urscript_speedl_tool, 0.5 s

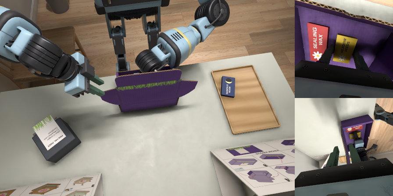R -160 553 296, 42 91 7, -15 -1 99, 30. L -8 766 390, -2 100 0, 99 2 13, 56. Base. Camera 784, -1 91 42, 100 2 0

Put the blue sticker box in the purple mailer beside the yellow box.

speedl(in_tool([0.000, 0.000, 0.000, 0.00, 0.00, 0.00]), a=5) # right
rq_move(186) # right
speedl(in_tool([0.009, 0.089, -0.185, 0.00, 0.00, 0.00]), a=5) # left
rq_move(126) # left
set_base([0.000, 0.000, 0.000])
